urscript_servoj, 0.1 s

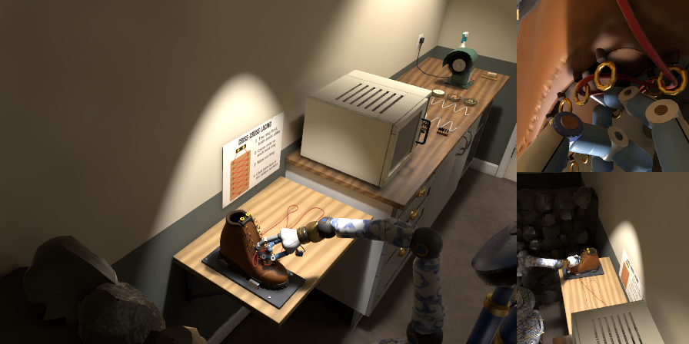R joints 34 10 28 105 71 30 -162, 649 48 933, 78 43 -45, -33 90 28, 16, tips 0 27 99, 10 4 148, -9 4 148. Torso joints 257. Base. Camera 121 1125 2038, 38 -75 -54, -87 -48 5
servoj([0.5857, 0.1711, 0.4871, 1.8318, 1.2434, 0.5218, -2.8270])
rq_move(227)
set_thumb([0.000, 0.027, 0.099])
set_index([0.010, 0.004, 0.148])
set_middle([-0.009, 0.004, 0.148])
set_torso([0.257])
set_base([0.000, 0.000, 0.0000])

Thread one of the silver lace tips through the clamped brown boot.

servoj([0.5827, 0.1773, 0.4878, 1.8285, 1.2414, 0.5154, -2.8266])
rq_move(232)
set_thumb([0.000, 0.028, 0.100])
set_index([0.012, 0.010, 0.147])
set_middle([0.002, 0.001, 0.142])
set_base([0.000, 0.000, 0.0001])
